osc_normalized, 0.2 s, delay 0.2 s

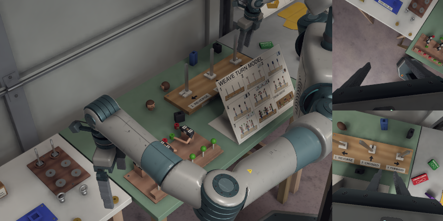R 315 -602 184, 14 -10 -98, -56 -83 0, 42. L 628 427 379, 0 0 -100, 0 -100 0, 128. Base. Camera 304 1227 1357, 16 -74 -65, -98 -17 -5

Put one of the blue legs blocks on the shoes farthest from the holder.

[-0.032, 0.090, -0.155, 0.023, 0.042, 0.015, 0.35, 0.000, 0.000, 0.000, 0.000, 0.000, 0.000, -1.00, 0.000, 0.000, 0.000]
